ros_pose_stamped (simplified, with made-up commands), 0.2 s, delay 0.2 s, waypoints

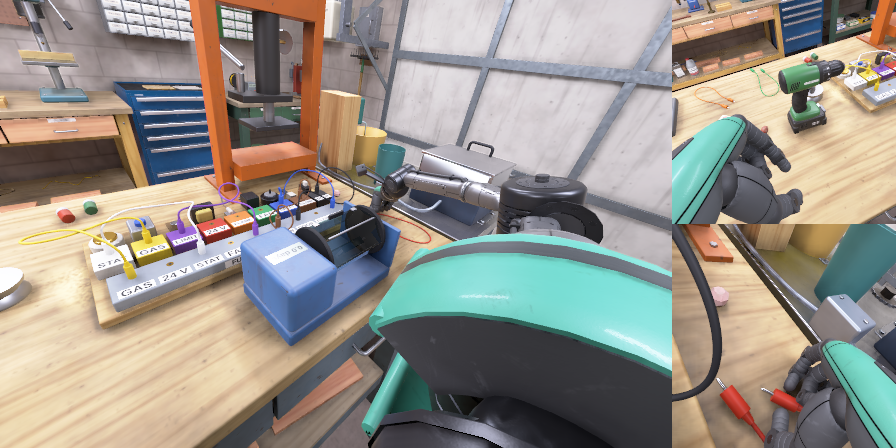R 391 -778 -4, 22 5 -97, 39 -92 4, 10, tips 18 29 106, 18 65 108, 7 43 74, -10 41 66, -22 39 60. L 425 298 280, -16 -45 -88, -95 31 1, 10, tips 15 -29 124, 15 -65 126, 7 -43 74, -10 -40 66, -22 -39 59. Base. Head -56 29. Camera 104 -74 420, 43 -73 -53, -83 -56 10
right_pose: {position: {x: 0.3914, y: -0.7778, z: -0.0041}, orientation: {x: -0.974, y: -0.199, z: -0.112, w: 0.004}}
right_gripper: {position: 0.0098}
right_thumb: {thumb_x: 0.0177, thumb_y: 0.0292, thumb_z: 0.1058}
right_index: {index_x: 0.0179, index_y: 0.0648, index_z: 0.1077}
right_middle: {middle_x: 0.0066, middle_y: 0.0432, middle_z: 0.0740}
right_ring: {ring_x: -0.0096, ring_y: 0.0406, ring_z: 0.0663}
right_little: {little_x: -0.0215, little_y: 0.0392, little_z: 0.0598}
left_pose: {position: {x: 0.4254, y: 0.2981, z: 0.2801}, orientation: {x: 0.570, y: -0.784, z: 0.141, w: 0.202}}
left_gripper: {position: 0.0102}
left_thumb: {thumb_x: 0.0154, thumb_y: -0.0287, thumb_z: 0.1241}
left_index: {index_x: 0.0151, index_y: -0.0648, index_z: 0.1258}
left_middle: {middle_x: 0.0066, middle_y: -0.0432, middle_z: 0.0737}
left_ring: {ring_x: -0.0103, ring_y: -0.0403, ring_z: 0.0657}
left_little: {little_x: -0.0217, little_y: -0.0389, little_z: 0.0594}
base: {forward: 0.0000, left: 0.0000, turn_left: 0.000}
head: {pan: -0.982, tilt: 0.498}

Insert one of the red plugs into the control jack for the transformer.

right_pose: {position: {x: 0.3920, y: -0.7786, z: -0.0090}, orientation: {x: -0.974, y: -0.200, z: -0.110, w: 0.004}}
right_gripper: {position: 0.0034}
right_thumb: {thumb_x: 0.0177, thumb_y: 0.0333, thumb_z: 0.1066}
right_index: {index_x: 0.0179, index_y: 0.0594, index_z: 0.1077}
right_middle: {middle_x: 0.0066, middle_y: 0.0432, middle_z: 0.0742}
right_little: {little_x: -0.0214, little_y: 0.0392, little_z: 0.0600}
left_pose: {position: {x: 0.4261, y: 0.2968, z: 0.2801}, orientation: {x: 0.570, y: -0.784, z: 0.141, w: 0.202}}
left_gripper: {position: 0.0098}
left_thumb: {thumb_x: 0.0153, thumb_y: -0.0287, thumb_z: 0.1241}
left_index: {index_x: 0.0150, index_y: -0.0641, index_z: 0.1258}
left_middle: {middle_x: 0.0065, middle_y: -0.0432, middle_z: 0.0739}
left_ring: {ring_x: -0.0105, ring_y: -0.0406, ring_z: 0.0649}
left_little: {little_x: -0.0207, little_y: -0.0389, little_z: 0.0587}
base: {forward: 0.0000, left: 0.0004, turn_left: 0.000}
head: {pan: -0.973, tilt: 0.499}
